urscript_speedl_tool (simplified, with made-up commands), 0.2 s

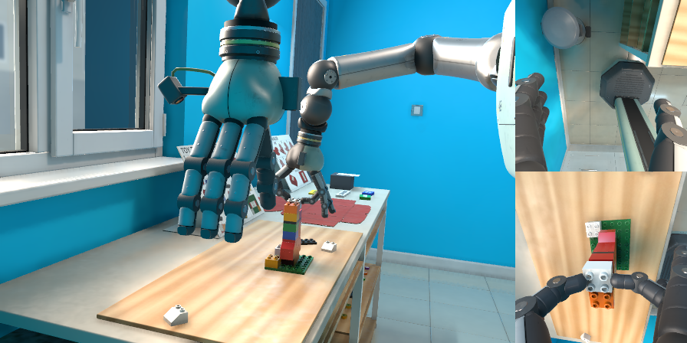R 105 212 1137, -14 99 5, 95 15 -28, 25, tips 0 -25 130, 23 89 140, 0 18 129, -23 78 145. L -10 95 471, 0 100 0, 36 0 93, 126, tips 0 76 145, 23 -74 147, 0 -74 147, -23 -74 147. Base. Camera 373, 1 12 99, 100 -5 0

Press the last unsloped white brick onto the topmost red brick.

right: speedl(in_tool([0.004, -0.011, -0.056, 0.00, 0.00, 0.00]), a=5)
right: rq_move(235)
right: set_thumb([0.000, 0.000, 0.000])
right: set_index([0.000, 0.000, 0.000])
right: set_middle([0.000, 0.000, 0.000])
right: set_ring([0.000, 0.000, 0.000])
left: speedl(in_tool([0.000, 0.000, 0.000, 0.00, 0.00, 0.00]), a=5)
left: rq_move(0)
left: set_thumb([0.000, 0.000, 0.000])
left: set_index([0.000, 0.000, 0.000])
left: set_middle([0.000, 0.000, 0.000])
left: set_ring([0.000, 0.000, 0.000])
set_base([0.000, 0.000, 0.00])
